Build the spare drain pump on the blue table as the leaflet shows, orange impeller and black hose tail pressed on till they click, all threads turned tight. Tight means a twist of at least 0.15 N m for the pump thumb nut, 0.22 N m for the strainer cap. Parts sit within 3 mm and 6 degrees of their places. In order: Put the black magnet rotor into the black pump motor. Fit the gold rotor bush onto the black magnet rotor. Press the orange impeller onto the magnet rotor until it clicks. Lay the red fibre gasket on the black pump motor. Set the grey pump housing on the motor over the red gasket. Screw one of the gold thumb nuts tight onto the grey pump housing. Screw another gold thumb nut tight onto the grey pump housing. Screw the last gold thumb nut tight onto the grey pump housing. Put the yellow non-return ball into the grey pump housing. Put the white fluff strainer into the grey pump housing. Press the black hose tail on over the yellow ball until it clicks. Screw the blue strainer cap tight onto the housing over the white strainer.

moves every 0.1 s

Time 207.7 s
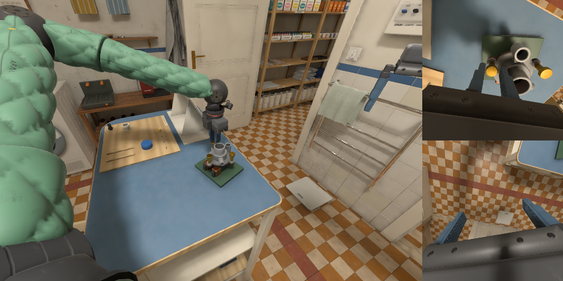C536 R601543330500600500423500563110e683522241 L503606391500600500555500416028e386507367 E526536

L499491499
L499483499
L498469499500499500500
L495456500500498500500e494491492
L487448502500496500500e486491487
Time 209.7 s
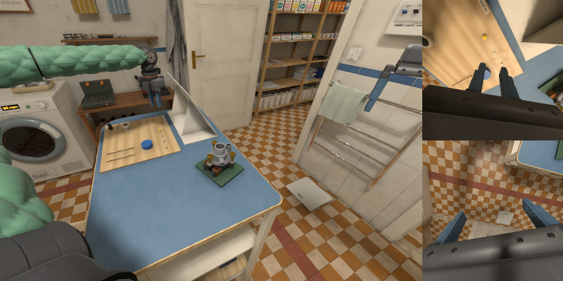C536 R602543330500600500423500563110e684522241 L431588442500600499594500467028e349524344 E526536

L484550527501489500500
L490554517501491501500
L495553510501493501500e513510516
L499544504501496500500
L500533500501497500500
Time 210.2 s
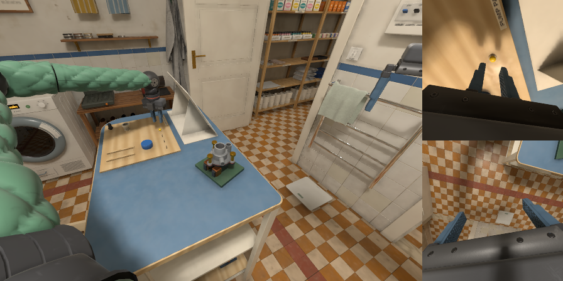C536 R602542330500600499423500563110e684522241 L426615450500600499598500480028e353529350 E526536

L500520499
L500508499
L500501499
hold
hold
L501505498
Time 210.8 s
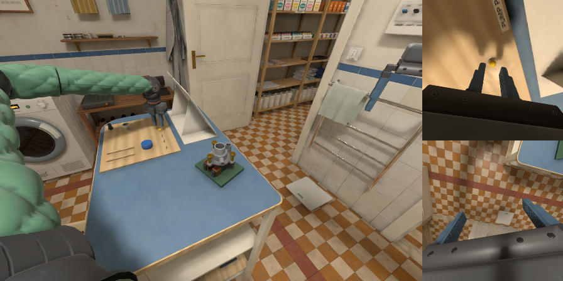C536 R602542330500600500423500563110e684522241 L426619450500600500598500481028e354530351 E526536

L501512498e511497510
L500513499e513492510
L500510499e513492510
L501506498
L501502498
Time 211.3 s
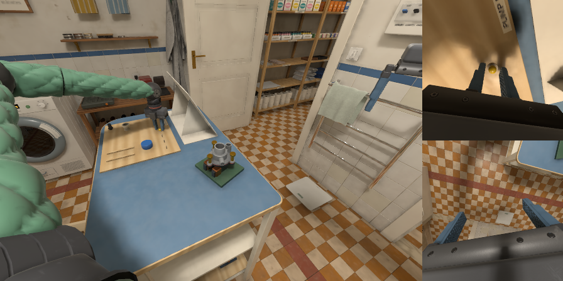C536 R602543330500600499423500563110e684522241 L426626450500600500598500481028e356528353 E526536

hold
hold
L500498499500500500485
hold
hold
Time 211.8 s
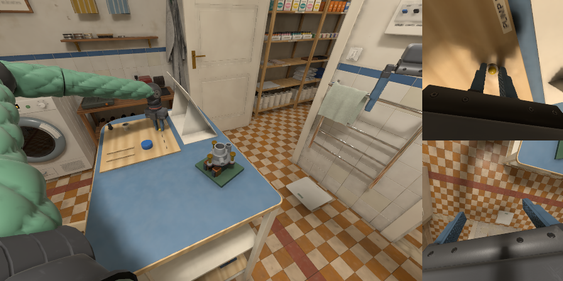C536 R602542330500600500423500563110e684522241 L427627450500600500598500481015e356528353 E526536

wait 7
L500497498
hold
hold
hold
L500490498
L501481498
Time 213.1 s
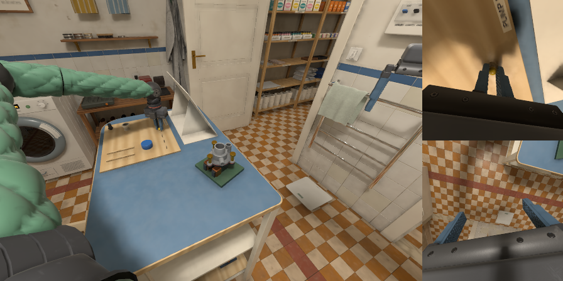C536 R602543330500600499423500563110e684522241 L426624449500600500598500481015e356528352 E526536

L501468494
L502458486
L505454473
L508458460500501500500
L512466449
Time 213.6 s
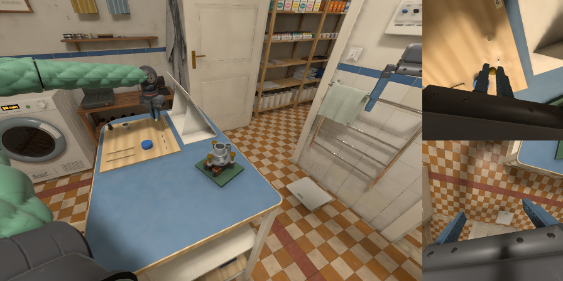C536 R602542330500600500423500563110e684522241 L429605439500600500598500480015e348527343 E526536

L515476444500501500500
L520485442499502501500e487513488
L525490443e492509493
L531492444499502500500
L535492448499502500500
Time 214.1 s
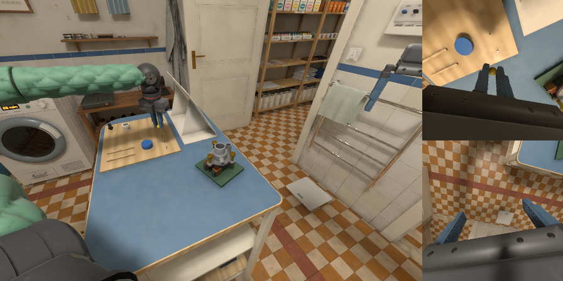C536 R602542331500600499423500563110e684522241 L443596407500600501597500477015e339534335 E526536

L541491451499502500500
L545492458
L551492464499502500500e532460525
L555492470
L559492478499502499500
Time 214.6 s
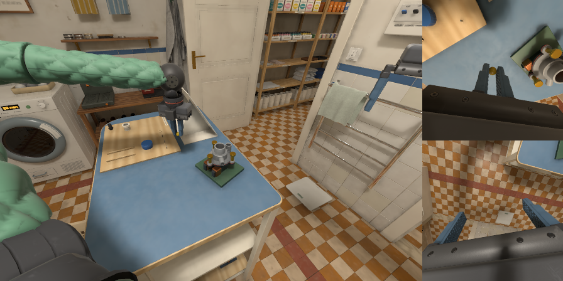C536 R602543331500600499423500563110e684522241 L470592388499600500597501474015e351517343 E526536

L561492484500502499500
L563492489e563460534
L564493495500502499500
L564499501
L562505504
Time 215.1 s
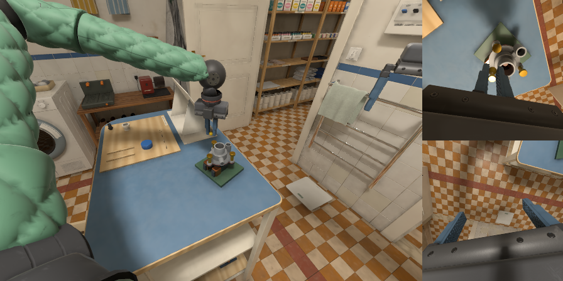C536 R601542330500600499423500563110e683522242 L503590386499600501596501471015e382496359 E526536

L553515505500501499500
L540522505
L523522503500501499500
L509518501
L501510500
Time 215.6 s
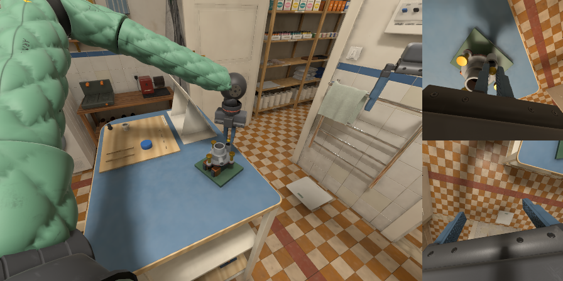C536 R601542330500600500423500563110e683522241 L517600387500600500595500470015e402494368 E526536

hold
hold
hold
hold
hold
